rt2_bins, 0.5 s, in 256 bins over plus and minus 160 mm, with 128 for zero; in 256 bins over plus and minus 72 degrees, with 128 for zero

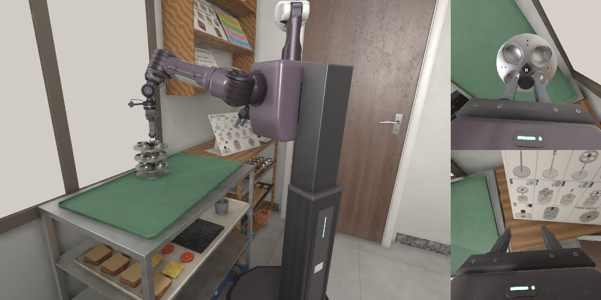R 628 -175 215, 49 20 -85, 37 -93 0, 64. L 594 393 227, 0 0 -100, 98 -18 0, 33. Base. Camera -595 679 464, 82 -50 -27, -52 -85 1

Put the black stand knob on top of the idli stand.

0 127 127 128 128 128 128 106 129 134 112 128 128 128 199 128 128 128
